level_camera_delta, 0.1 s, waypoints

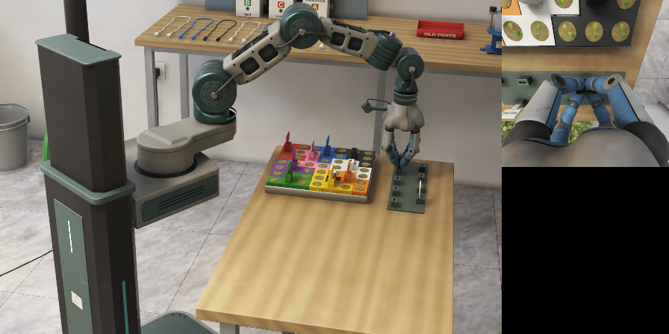R 400 890 1921, 1 100 0, 85 -1 53, 9, tips 0 -14 158, 13 0 158, 0 14 158, -14 0 159. Base. Camera 1740, 0 43 90, 100 -1 0

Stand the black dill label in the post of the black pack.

R499495501499500501491t500510495i491500494m500490494r514500493 B501500500
